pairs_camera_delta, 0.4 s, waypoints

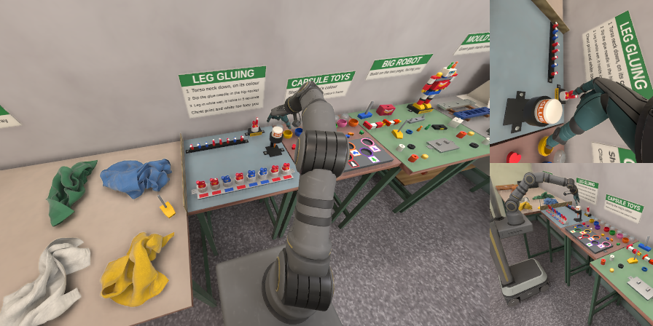R 145 -169 785, 18 42 89, -86 -36 35, 61, tips 13 -11 103, 13 89 104, 5 37 62. Base. Head -15 48. Camera 1443, 0 -67 -74

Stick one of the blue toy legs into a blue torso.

position x=-43 y=-2 z=+1 rotation rx=+1.1 ry=-1.6 rz=-1.8 grip=-29 thumb thumb_x=+0 thumb_y=+20 thumb_z=+1 index index_x=+0 index_y=-22 index_z=+1 middle middle_x=+0 middle_y=+0 middle_z=+0 | base forward=+0 left=+0 turn_left=+0.0
